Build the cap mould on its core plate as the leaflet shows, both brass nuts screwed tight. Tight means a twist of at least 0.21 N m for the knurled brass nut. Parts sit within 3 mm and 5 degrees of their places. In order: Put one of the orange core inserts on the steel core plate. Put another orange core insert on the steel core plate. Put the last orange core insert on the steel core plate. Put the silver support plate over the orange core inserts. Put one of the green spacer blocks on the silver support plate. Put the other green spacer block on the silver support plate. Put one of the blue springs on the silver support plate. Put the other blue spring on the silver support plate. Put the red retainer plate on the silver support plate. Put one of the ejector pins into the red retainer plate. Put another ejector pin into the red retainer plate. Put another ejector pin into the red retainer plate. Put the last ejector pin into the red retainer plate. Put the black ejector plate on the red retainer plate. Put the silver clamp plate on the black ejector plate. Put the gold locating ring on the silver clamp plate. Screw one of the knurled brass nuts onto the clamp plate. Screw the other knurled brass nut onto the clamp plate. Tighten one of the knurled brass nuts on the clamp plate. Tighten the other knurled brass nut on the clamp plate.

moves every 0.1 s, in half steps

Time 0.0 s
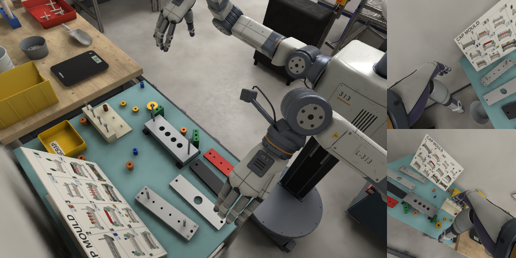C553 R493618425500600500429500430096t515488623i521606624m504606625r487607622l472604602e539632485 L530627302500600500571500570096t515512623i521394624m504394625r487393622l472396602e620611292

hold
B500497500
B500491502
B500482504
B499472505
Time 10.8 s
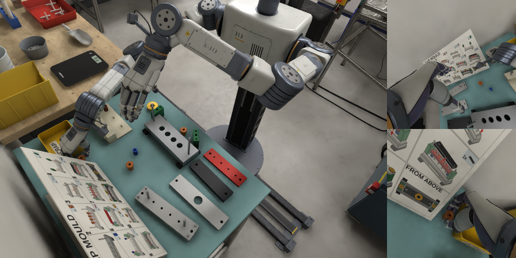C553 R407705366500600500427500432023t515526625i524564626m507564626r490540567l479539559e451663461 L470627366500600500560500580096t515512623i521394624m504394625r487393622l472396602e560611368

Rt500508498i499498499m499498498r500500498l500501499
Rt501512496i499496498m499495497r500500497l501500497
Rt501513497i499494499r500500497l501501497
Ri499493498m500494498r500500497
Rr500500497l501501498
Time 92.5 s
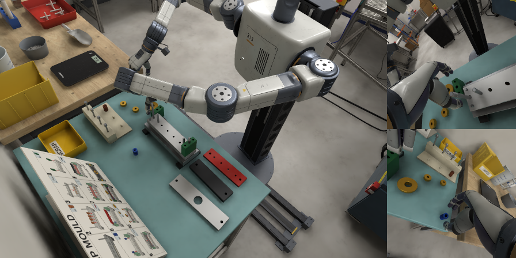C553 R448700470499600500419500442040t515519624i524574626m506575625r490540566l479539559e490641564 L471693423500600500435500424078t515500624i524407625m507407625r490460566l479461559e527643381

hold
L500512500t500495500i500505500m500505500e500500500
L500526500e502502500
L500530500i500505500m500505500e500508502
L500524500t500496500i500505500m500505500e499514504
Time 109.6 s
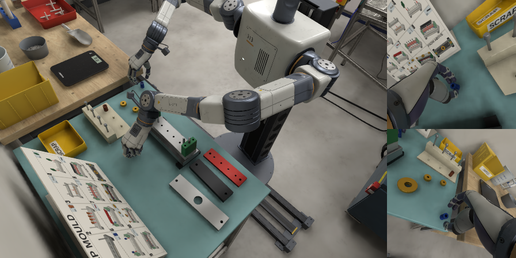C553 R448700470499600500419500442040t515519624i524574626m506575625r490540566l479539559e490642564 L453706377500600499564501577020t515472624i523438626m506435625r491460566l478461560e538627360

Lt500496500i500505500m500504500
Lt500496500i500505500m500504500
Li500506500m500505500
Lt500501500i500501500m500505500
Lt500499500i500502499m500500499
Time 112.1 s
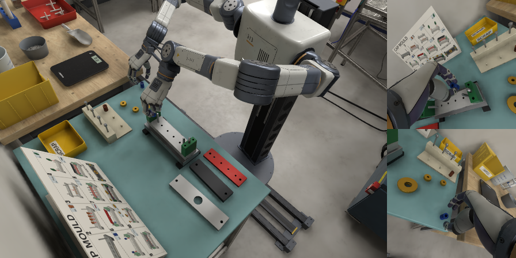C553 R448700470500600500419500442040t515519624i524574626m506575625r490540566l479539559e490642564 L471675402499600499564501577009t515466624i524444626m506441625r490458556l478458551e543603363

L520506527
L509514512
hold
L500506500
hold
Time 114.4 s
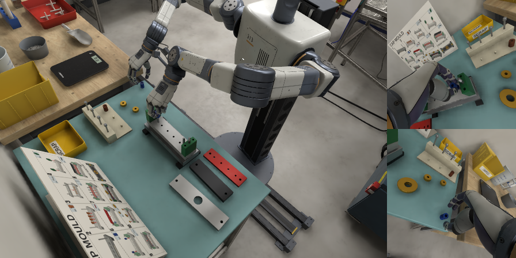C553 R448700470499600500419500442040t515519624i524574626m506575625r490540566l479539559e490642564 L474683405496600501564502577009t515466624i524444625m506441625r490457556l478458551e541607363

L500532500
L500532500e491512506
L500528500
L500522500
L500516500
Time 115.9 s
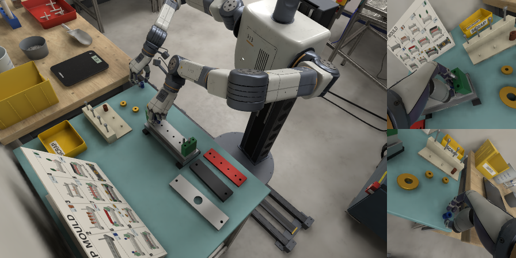C553 R448706470500600500419500442023t515526625i524562626m506566625r490540566l479539559e489643564 L474691405496600501564502577017t515471624i524440626m506437625r490457556l478458551e539611364

R500508500t500505500i500493500m500495500 Lt500506500i500490499m500493500r500501503l500501503
Rt500505500i500493500m500495500 L500496500t500503500i499494500r500502507l501502506
Rt500505500i500493499m500495500 L500482500m500500501r500500504l500501503
R500500500t500505500i499493499m500495500 L500466500r500501503l500500503
Rt500501500i499498499m500495500 L500446500r500500502l500500502
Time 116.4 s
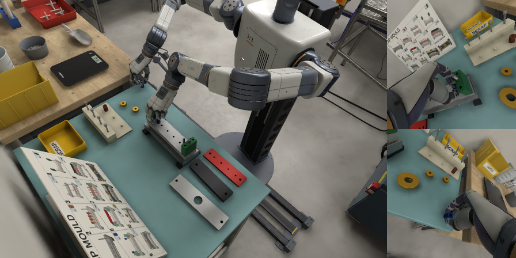C553 R448706470500600500419500442011t515531625i524554626m506559626r490540566l479539559e489643564 L474687405496600501564502577029t515475624i523431626m506432626r490459563l478460557e540610364

Rt500503499i499498499m500499499 L504428497e522458496
Rt501508497i499496498m500498498r500500499 L517410484500506500500r500500502e539448480
Rt501513496i499494498m500497498r500500497l501501498 L533404473500516500500r500500502l501500501e561444459
Rt501510497i499495498 L553414452500526500500e584454434
Rt501508498r500500497l501501497 L571434438500532498500r500501501e602468420
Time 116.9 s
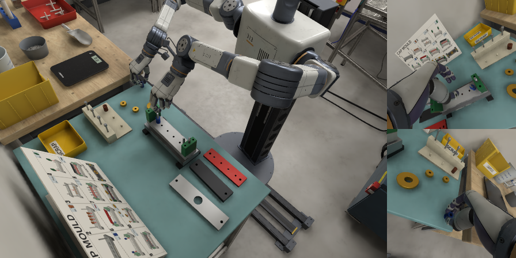C553 R448707470500600500419500442009t514533624i524554626m506559625r490540563l479539557e489643564 L482666398496600501573503568028t515475624i523431626m506432626r490459565l479460559e552598355

Rr500500497 L581452428500536498500l500501501e618486410
Rl500500498 L587466427500538498500e631502412
Rr500500497l500500498 L591478424500540498500e642520416
R500496500 L590486422500542498500e650534424
R500486500r500500497l500501498 L590494420500542498500e654546436
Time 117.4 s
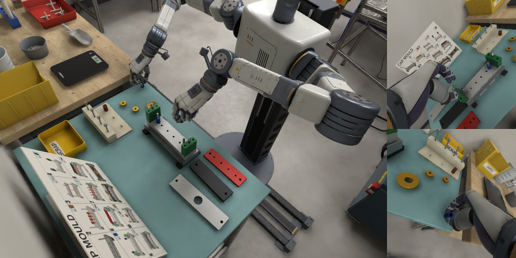C553 R448706470500600500419500442009t514532624i524554625m506559625r491540560l479540554e489643564 L504659379497600501592502539028t515475624i523431626m506432626r490460566l478461560e586599333

R502474498 L590498422500542498500e653556452
R502460498 L591500424500542498500
R505448493t502508498m500496498r499501499l500501498 L591500424498542498500
R510432482 L588500423498540498500
R518422468 L590500422498542498500
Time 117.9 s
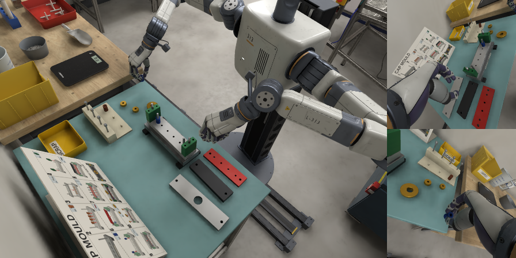C553 R450693467500600500419500442009t515532624i524554625m506559625r490541557l478541552e489641564 L527659359498600501600502504028t515475624i523431626m506432626r490460566l478461560e624616325

R528422447t502509498r500501499 L590500420500542498500
R539432431t502510497i498494498m500496498 L588502423500542498500
R547444419t502512497m500495498r500501499e438514425 L581500428498538498500
R549456412i498493498r500501499 L573500436498534498500
R551468410 L557500449498528498500
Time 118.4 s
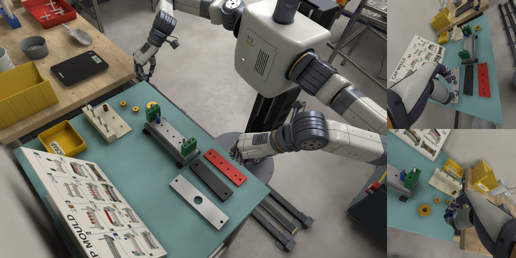C553 R460678448500600500419500442009t515533624i524554626m507559625r490542556l478541551e476644548 L547659341499600500596501472028t515475624i523431626m506432626r490460566l478461560e647632331

R554474405t501510497i498494498r500501499 L545502460500522498500
R554482403t501511497i498493498 L528508476500514498500
R554488403t501510497 L514514487
R556492403500498500500t501509498i499494498m499496499e471502371 L505512495
R557494402t502508498e480498373 L502506498498502500500
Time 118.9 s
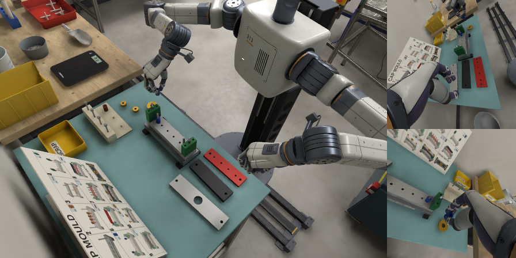C553 R473674426500600500419500442009t515533624i524554626m506559625r490543556l478541551e464647516 L552661336500600500593500464028t515475624i523431626m506432626r490460566l478461560e651635334

R556498405i499495498e492498373
R556500405m500496498e501502375 L500500502500500500500
R556500405e509496378
R556500403e518494380
R556500405e526494386 L500500500
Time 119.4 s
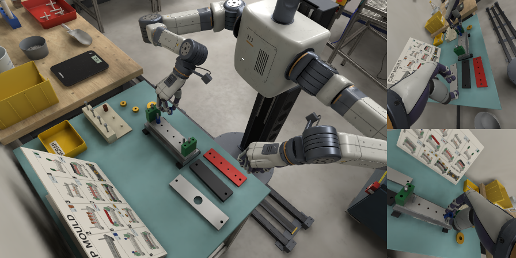C553 R488674399500600500419500442009t515532625i524554626m506558625r490543556l478541551e464646485 L552661337500600500593500463028t515475624i523431626m506432626r490460566l478461560e651635334

R556498407e531492394
R550498414498500500500e532482408
R542500426e528464427
R533502444t501511497i498494498e524456446
R524502458e517460464 Le502494502
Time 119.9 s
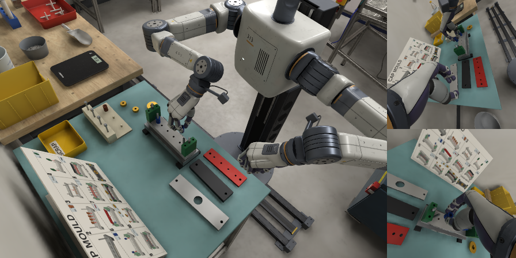C553 R499674380500600500419500442009t515532625i524554626m506558625r490543556l478541551e471640463 L552661336500600500593500463028t515475624i523431626m506432626r490460566l478461560e651635334

R516512476m500496498e509480482
R506518491t501511497
R500514498i499493497
Rt501508498i499495498m500497499
L500500500
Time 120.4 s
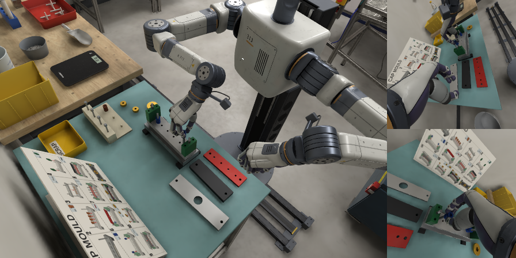C553 R500677378500600500419500442009t514533624i524554626m506559625r490543556l478541551e472638460 L552661337500600500593500463028t515475624i523431626m506432626r490460566l478461560e651635334

hold
hold
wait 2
R500502500498500500500
R502504498498500498500
R502506498496500499500
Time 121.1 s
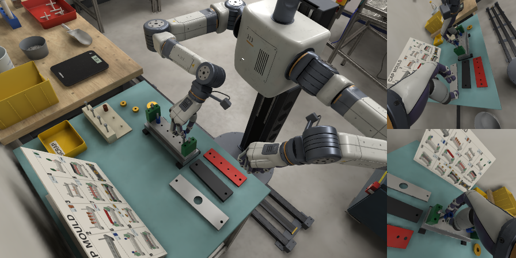C553 R500677377500600499419499441009t514533625i524554626m506559625r490543556l478541551e472638461 L552661337500600500593500463028t515475624i523431626m506432626r490460566l478461560e651635334

R502506498
R500506500
R500506500
R500508500
R500508500
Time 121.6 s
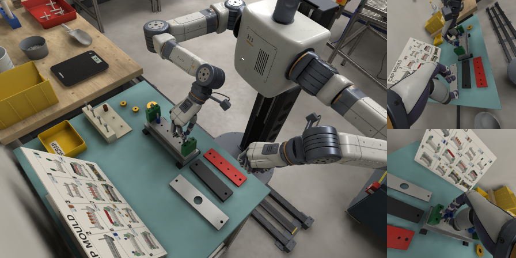C553 R500679377500600497419499442009t514533625i524554626m506559625r490543556l478541551e472640461 L552661337500600500593500463028t515475624i523431626m506432626r490460566l478461560e651635334

hold
hold
R500500500
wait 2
R500508500
R500516500
R500526500
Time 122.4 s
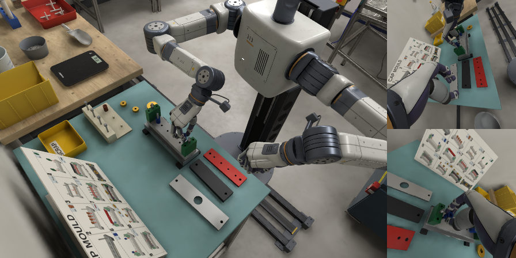C553 R500681377500600497419499442009t514533625i524554626m506559625r490543556l478541551e472641461 L552661337500600500593500463028t515475624i523431626m506432626r490460566l478461560e651635334

R500530500
R500532500
R500532500
R500528500
R500522500
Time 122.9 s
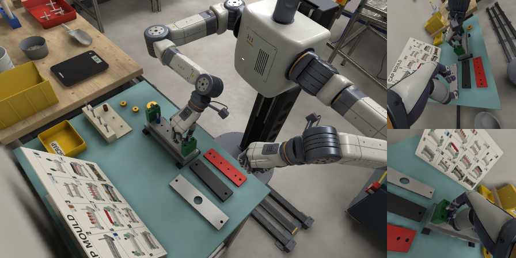C553 R500689377500600497419499442009t514533625i524554626m506559625r490543556l478541551e472645462 L552661337500600500593500463028t515475624i523431626m506432626r490460566l478461560e651635334

R500518500
R500514500
hold
hold
hold
Rt501504499i499498499m500498499
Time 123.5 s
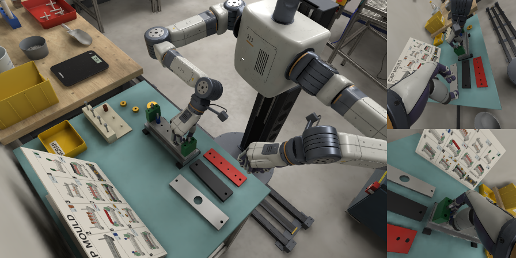C553 R500691377500600497419499442009t514533625i524554626m506559625r490543556l478541551e472647462 L552661337500600500593500463028t515475624i523431626m506432626r490460566l478461560e651635334

Rt500499500i500499500m500499500
Rt500498500i500502500m500502500
Rt500496500i500504500m500505500
Rt500491500i500518501m500511500r500499502l500499501
Rt501480500i500526499m500520500r500497503l501497503
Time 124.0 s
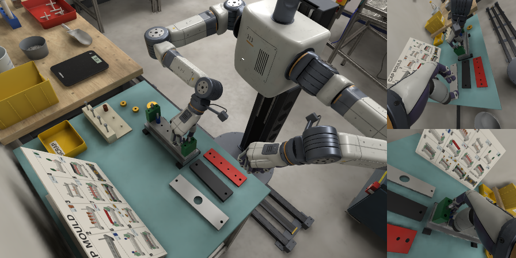C553 R500691377500600497419499442020t514528625i524560626m506564625r490543556l478541551e472647462 L552661337500600500593500463028t515475624i523431626m506432626r490460566l478461560e651635334

Rt501481500i499525499m500520500r500498506l500498505
Rr500499504l500499503
Ri500506500l500500502
Rt500499500i500501500r500500502l501500502
hold
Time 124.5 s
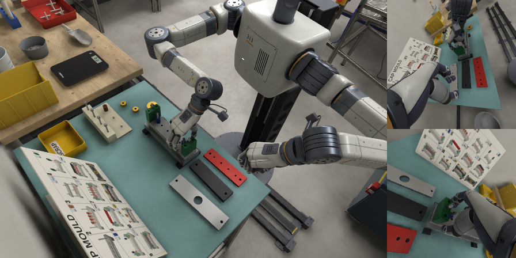C553 R500691377500600497419499442060t515509625i524585625m506584625r490540562l479539556e472647462 L552661337500600500593500463028t515475624i523431626m506432626r490460566l478461560e651635334

Rr500500502
R500492500r500500502l500500502
R500478500r500500502e500484498
R502460500r500500502l500500502e499472496
R506446499e501468494
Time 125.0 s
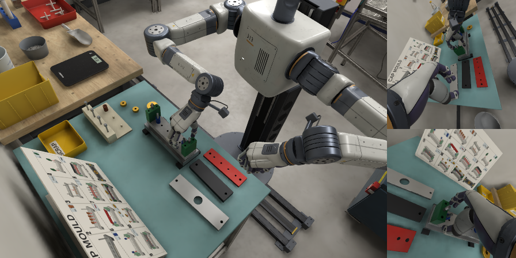C553 R500686377500600497419499442060t515509625i524584625m506584625r490540565l479539559e472644462 L552661337500600500593500463028t515475624i523431626m506432626r490460566l478461560e651634334

R517436494500498500500r500500501e505464485
R534426489500496500500
R558436482502494500500
R582456473502490500500e536454446
R600486469502488502500e547434439
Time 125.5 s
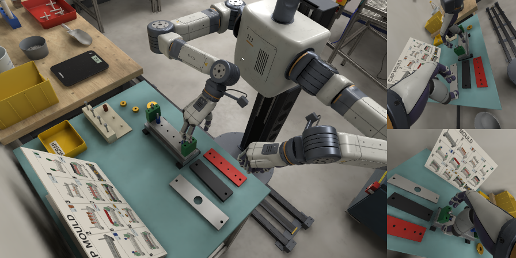C553 R514672373501600498422499437060t515509625i524584625m506584625r490540566l479539559e477635453 L552660336500600500593500463028t515475624i523431626m506432626r490460566l478461560e651635334

R604504468502488502500e555424440
R596524472502490500500e554462444
R585546474502490500500e552500446
R569572480502492500500
R550590484500494500500e530566467 Le500500500
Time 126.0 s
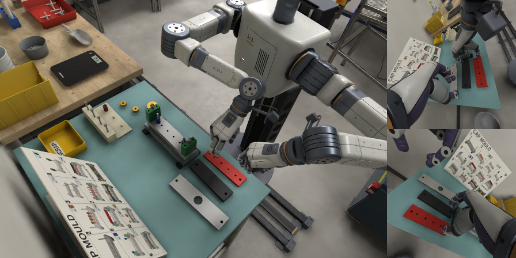C553 R535683366500600500428500431060t515509625i524584625m506584625r490540566l479539559e490628439 L552661337500600500593500463028t515475624i523431626m506432626r490460566l478461560e651635334

R532592489500496500500e519598482
R518586496e513604493
R510572498e509598504
R504558499e506580509
R502540500e504554509
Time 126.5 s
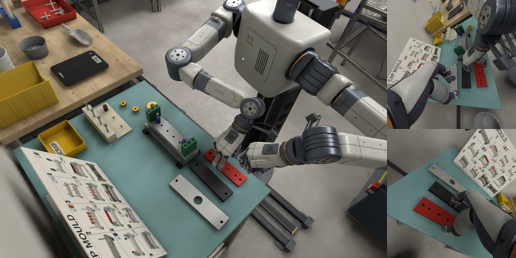C553 R539701365500600500429500430060t515509625i524584625m506584625r490540566l479539559e494651437 L552661336500600500593500463028t515475624i523431626m506432626r490460566l478461560e651635334

R500532500
R500524500
hold
hold
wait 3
R500500500500498500500
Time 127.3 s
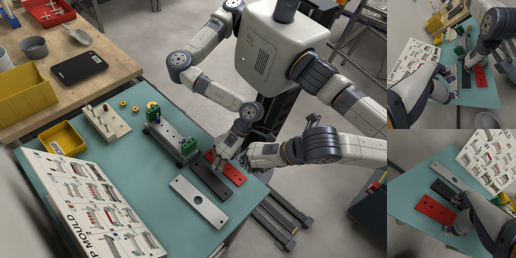C553 R539705365500600500429500430060t515509625i524584625m506584625r490540566l479539559e494655437 L552661337500600500593500463028t515475624i523431626m506432626r490460566l478461560e651635334

hold
hold
R498510500e501514504
R498518500e502526508
R498520500e504530507
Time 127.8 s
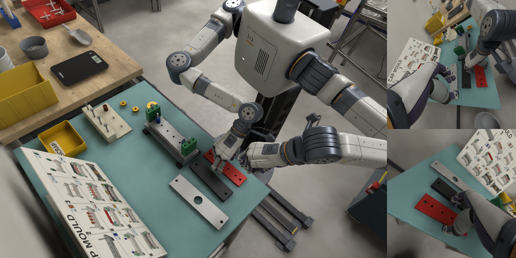C553 R539707365500600500429500429060t515509625i524584625m506584625r490540566l479539559e494658438 L552661337500600500593500463028t515475624i523431626m506432626r490460566l478461560e651635334

R500514500e502524508
R505510503e505518503
R507504507
R510500510
R508500509
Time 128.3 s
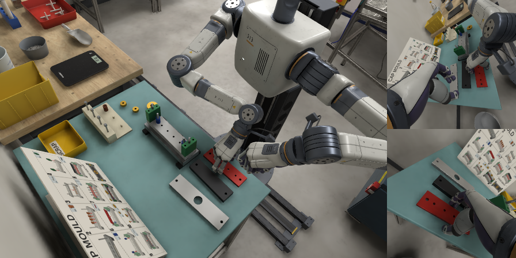C553 R540709366500600500429500429060t515509625i524584625m506584625r490540566l479539559e495662439 L552661337500600500593500463028t515475624i523431626m506432626r490460566l478461560e651635334

R502504502
R497508496e501516506
R495508495
hold
hold
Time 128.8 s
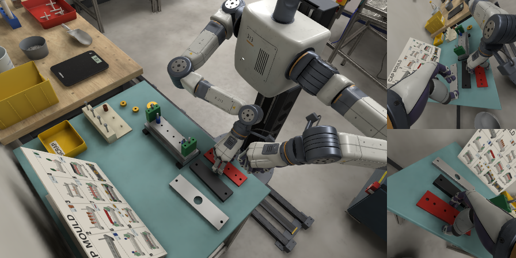C553 R540710366500600500429500429060t515509625i524584625m506584625r490540566l479539559e496664439 L552661337500600500593500463028t515475624i523431626m506432626r490460566l478461560e651635334

hold
R498502498t500504500i500495500m500495500
R495502495500502500500
Ri500495500m500495500
Rt500504500i500495500m500495500
Ri500495500m500495500
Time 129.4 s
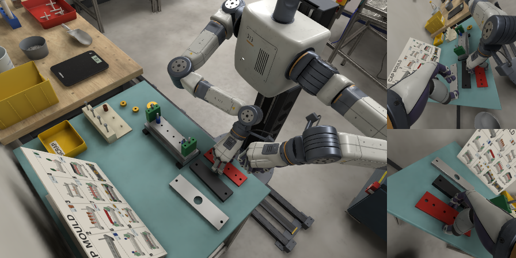C553 R539710365500600500429500430051t515512625i524578625m506578625r490540566l479539559e496664439 L552661337500600500593500463028t515475624i523431626m506432626r490460566l478461560e651635334

Rt500504500i500495500m500495500
Rt500505500i500495500m500501500
Rt500501500i500499500m500499500
Rt500507499i500498499m500497499r500500499l500500499
R500500500t501513498i499494499m500493498r500500497l501500497
R500490500t501517498i499492499m500492498
R500474500r500500497
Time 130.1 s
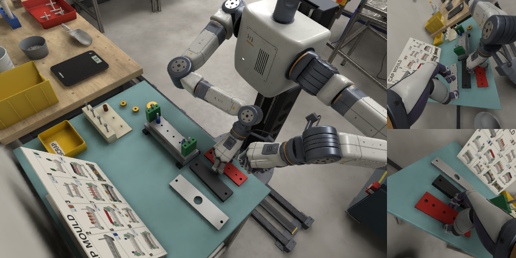C553 R539710365500600500429500430046t515514624i523575625m506575625r490540563l479539557e496664439 L552661336500600500593500463028t515475624i523431626m506432626r490460566l478461560e651635334

R500456500t501517497i499490498m500491498r500500497l501500497
R498442500
R493424504r500500497e486448493
R487410505r500500497l500500498e474408493
R472404512e462378504
